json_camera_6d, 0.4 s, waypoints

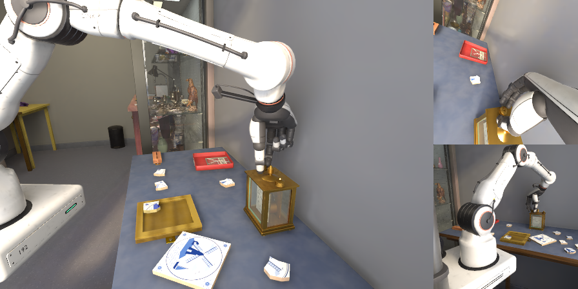R 129 53 640, 0 96 30, 36 -27 89, 29, tips 21 41 176, 34 91 178, 9 92 178, -14 57 94, -30 56 84. Base. Camera 398, -1 -96 -30
{"arm": {"position": [0.129, 0.053, 0.640], "rotation": [-0.932, -0.108, 0.345, 0.362, -0.275, 0.891], "gripper": 0.029, "thumb": [0.021, 0.041, 0.176], "index": [0.034, 0.091, 0.178], "middle": [0.009, 0.092, 0.178], "ring": [-0.014, 0.057, 0.094], "little": [-0.030, 0.056, 0.084]}, "base": [0.000, 0.000, 0.000]}

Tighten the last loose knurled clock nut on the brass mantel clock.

{"arm": {"position": [0.129, 0.053, 0.640], "rotation": [-0.929, -0.110, 0.353, 0.370, -0.274, 0.888], "gripper": 0.021, "thumb": [0.021, 0.045, 0.176], "index": [0.033, 0.087, 0.178], "middle": [0.009, 0.087, 0.178], "ring": [-0.014, 0.057, 0.094], "little": [-0.030, 0.056, 0.084]}, "base": [0.000, 0.000, 0.000]}
